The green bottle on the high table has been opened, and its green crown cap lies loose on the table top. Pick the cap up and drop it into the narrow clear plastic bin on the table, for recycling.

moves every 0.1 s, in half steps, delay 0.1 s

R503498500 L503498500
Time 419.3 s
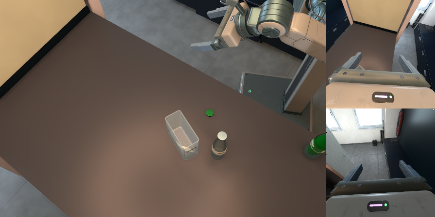C563 R594668660429541558562495579110e703696654 L515665394427557538543496590110e634674357

L502506501500498497500
L499518502500494493500
L494540505503488485500
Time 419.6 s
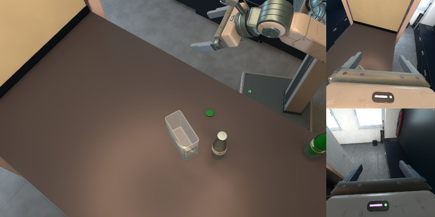C563 R594668660429541558562495579110e704695654 L515665394427557538543496590110e634674357

L490564507505482476500
L487584511506476467500
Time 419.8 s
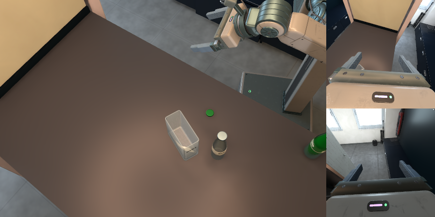C563 R594668660429541558562495579110e704695654 L514667394428559536541494591110e633674357

L487600511507470463490
L489606509505466462500
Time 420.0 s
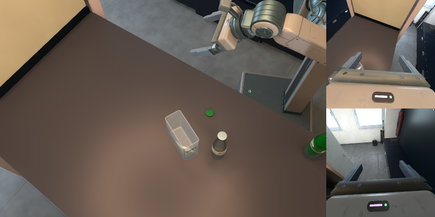C563 R594668660429541558562495579110e704695654 L513673395431564533535490593110e632674357

L493610507505464462483
L497608505504462464500
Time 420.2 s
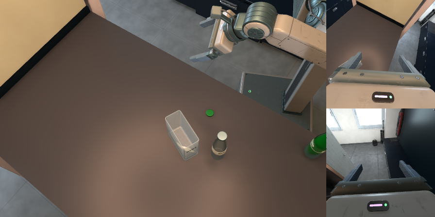C563 R594668660429541558562495579110e704695653 L512681396435570529526485595110e629674357

L500608503503460465475
L503608502502460467500
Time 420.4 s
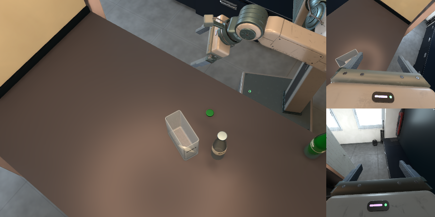C563 R594668660429541558562495579110e704695654 L511690396440576523515482597093e627674357

L507608500499458470493
L510608500498456472500
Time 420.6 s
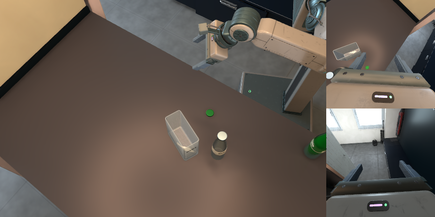C563 R594668660430541558562495579110e704695654 L511698396445581518503480598085e625674357

L512608497495456472492
L515606496494454474500
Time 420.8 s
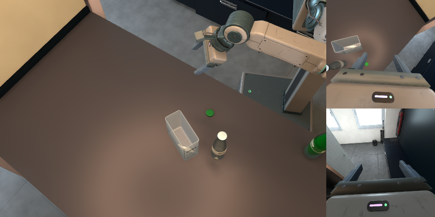C563 R594668660430541558562495579110e704695654 L511707396450586512490481598078e622675357

L517606493495454477492
L520604492492452480500
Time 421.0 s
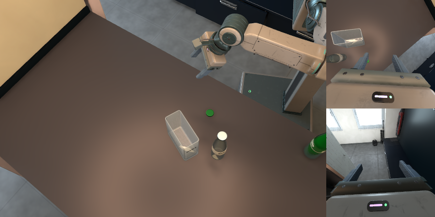C563 R594668660430541558562495579110e704695654 L512715396455589505477483596070e619675358

L523604492490452483492
L524604490489450485500
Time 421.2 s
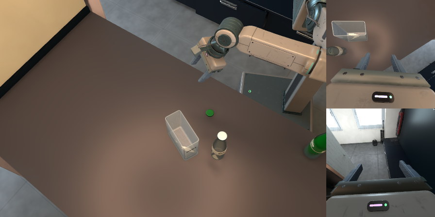C563 R594668660430541558562495579110e704695654 L513723396460592498464487592062e617675358

L527604490488450489500
L530606489489450492500
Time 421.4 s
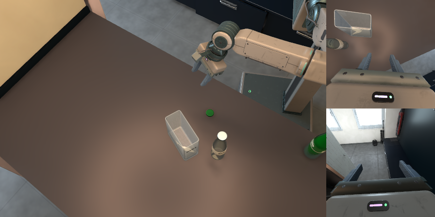C563 R594668660429541558562495579110e704695654 L515732395465593490452491587054e614676358

L531606488486450495500
L532610486485450497500
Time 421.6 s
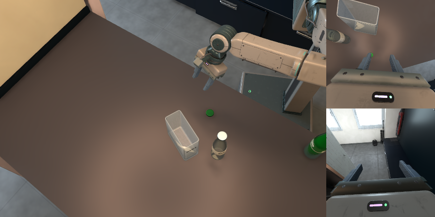C563 R594668660429541558562495579110e704695654 L517740394469594483441495580054e611677358

L535614486484450501500
L536622484485450504500
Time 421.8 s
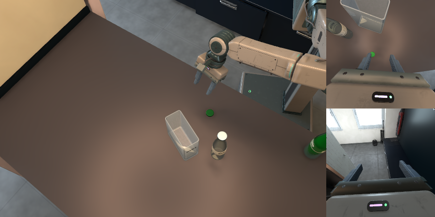C563 R594668660429541558562495579110e704695654 L519748393473593476431499572054e608679358

L539628484487452508500
L536630481489458509500
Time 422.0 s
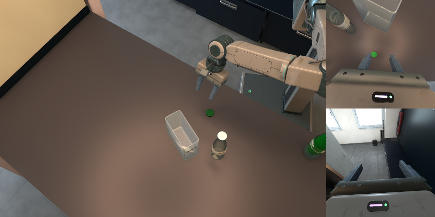C563 R594668660429541558562495579110e704695654 L521758392476592468422501562054e604681358

L531628481491468509500
L524608483493478507500
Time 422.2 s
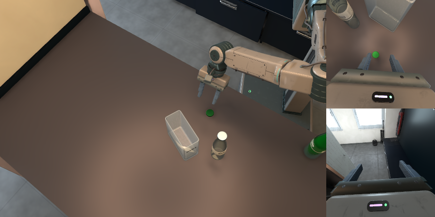C563 R594668661429541558562496579110e704695654 L524768391479590463415501552054e601685358

L518584486
L511554491
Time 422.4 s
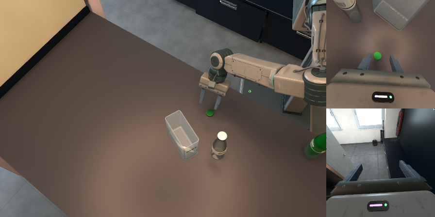C563 R594668660429541558562495579110e704695654 L526777389479589459411501546054e598688358

hold
hold
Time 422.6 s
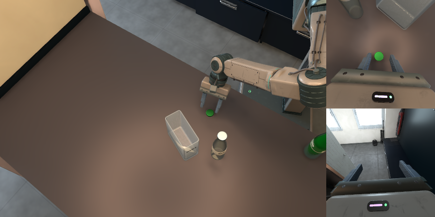C563 R594668660430541558562495579110e704695654 L527783388480588458410500544054e596690358

hold
hold
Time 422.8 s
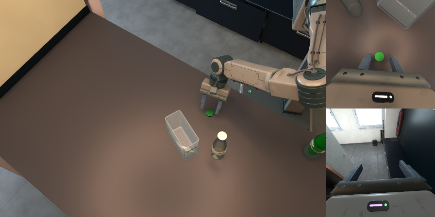C563 R594668660429541558562495579110e704695654 L527784388480588458410500544054e595690358

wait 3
L504496498
hold
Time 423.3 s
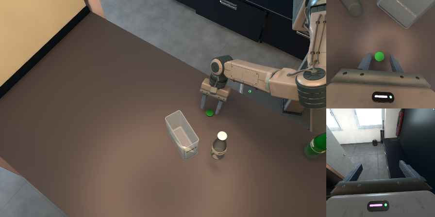C563 R594668660429541558562495579110e704695654 L527785388480588458410500544054e595690358

hold
L503496500
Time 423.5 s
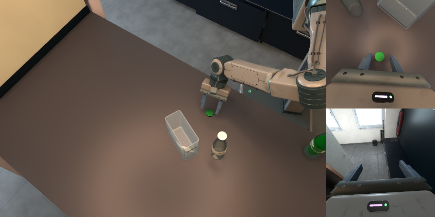C563 R594668660430541558562495579110e704695654 L527784388480588458410500544054e596691358

hold
hold
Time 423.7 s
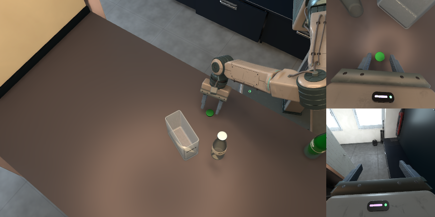C563 R594668660429541558562495579110e704695654 L527784388480588458410500544054e596691357

hold
L503498500
L502502497
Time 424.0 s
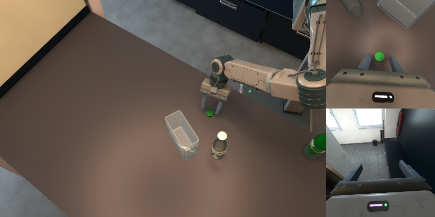C563 R594668660429541558562495579110e704695654 L527784388480588458410500544054e596691358

L502506494500498500500
L501510491
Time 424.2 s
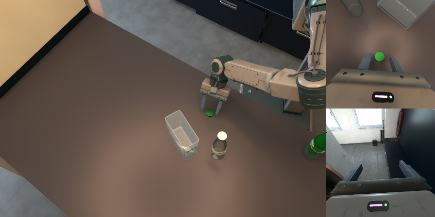C563 R594668660430541558562495579110e704695654 L527784388480588458410500544054e596691357

L501512491
L501512491
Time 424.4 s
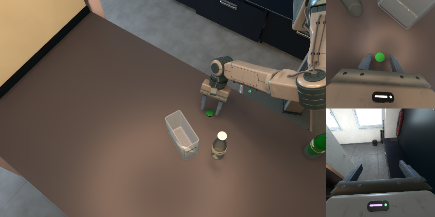C563 R594668660429541558562495579110e704695654 L527785387480588458410500543054e596691358

L502512494
L503514495
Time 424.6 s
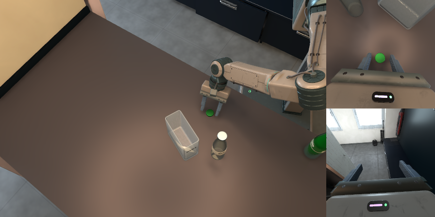C563 R594668660429541558562495579110e704695654 L527786387480588457410500543054e596692357

L504514498
L503514500
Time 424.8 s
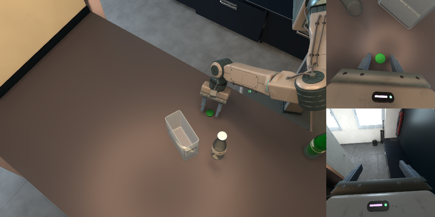C563 R594668660429541558562495579110e704695654 L527788386480588458410500543054e595693357

L503514500
L503514500
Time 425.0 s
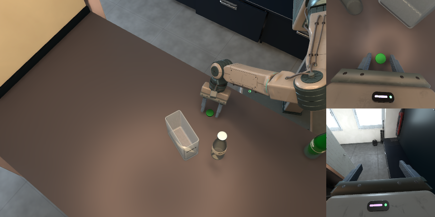C563 R594668660429541558562495579110e704695654 L527789386480588458410500543054e595693357

L503514500
L503514500
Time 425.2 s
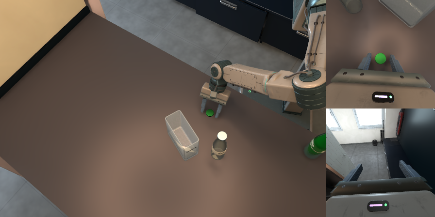C563 R594668660429541558562495579110e704695654 L527790387480588457410500543054e594692358

L503498500
hold
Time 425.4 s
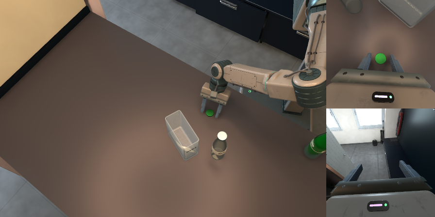C563 R594668661429541558562496579110e703695654 L527790387479588457410500543054e593692358

hold
hold
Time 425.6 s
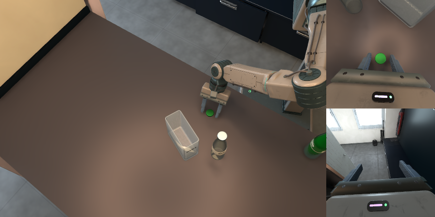C563 R594668661429541557562496579110e703695654 L527790387480588457410500543054e593692358

hold
hold
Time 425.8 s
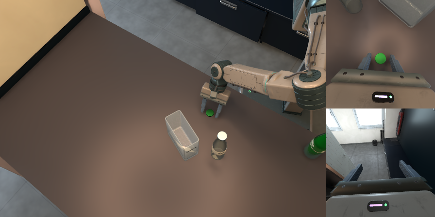C563 R594668660430541558562495579110e704695654 L527790387480588458410500543054e594692358

L501498498500500500460
L501498498500500500460
L501498498502500501460
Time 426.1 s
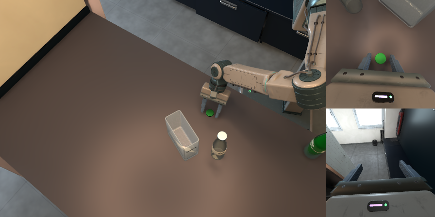C563 R594668660430541558562495579110e704695654 L527790387480588457410500543054e594692358

hold
L503498500500500500460
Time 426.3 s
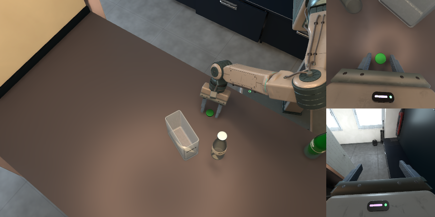C563 R594668660429541558562495579110e704695654 L527790387480588458410500543052e594692358

L503498500499500502467
hold
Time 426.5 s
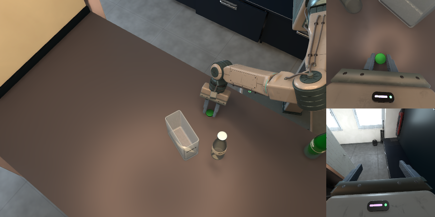C563 R594668660429541558562495579110e704695654 L527790386480588458410500543033e594693357

hold
L500490497
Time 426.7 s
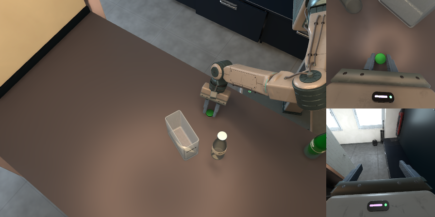C563 R594668660429541558562495579110e704695654 L527790386480588457410500543033e594693358

L495476494
L487452488
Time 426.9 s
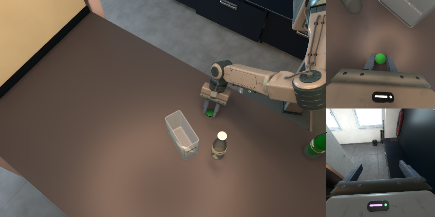C563 R594668660430541558562495579110e704695654 L527790386479588457410500543033e594693358

L475422480497502500500
L468396472496504499500
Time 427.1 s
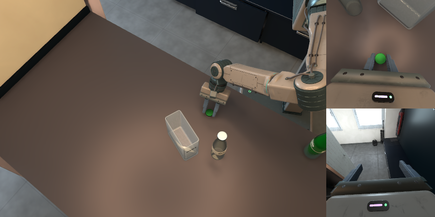C563 R594668660430541558562495579110e704695654 L526787386479588458410500543033e596693357

L463376466497510498500
L461366462498516496500
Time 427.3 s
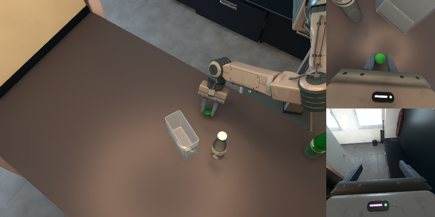C563 R594668660429541558562495579110e704695654 L523781384479588457410500544033e598692356

L459362458499522494500
L458366453500528493500
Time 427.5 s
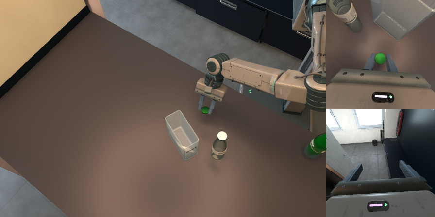C563 R594668660429541558562495579110e704695654 L520771381479588457411501546033e601691355

L454372445501536491500
L446386434501542491500
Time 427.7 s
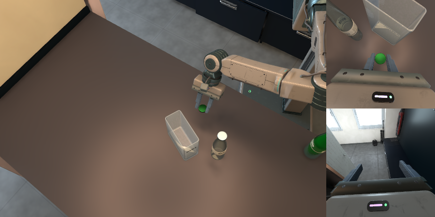C563 R594668660429541558562495579110e704695654 L517761378477588458415503552033e604689355

L434404423501546491500
L427430413499546494500
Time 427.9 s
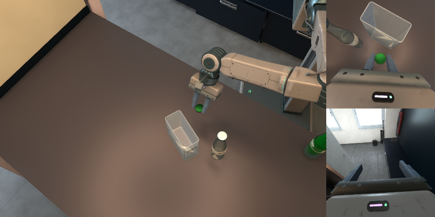C563 R594668660429541558562495579110e704695654 L513751374476589461421505561033e606687355

L422456410497542498500
L430480416496534499500
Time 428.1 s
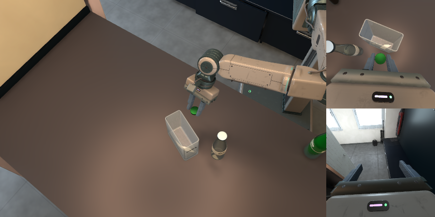C563 R594668660429541558562496579110e704695654 L507745367474590465429506570033e606684356

L444496430494524501500
L462502450494516501500
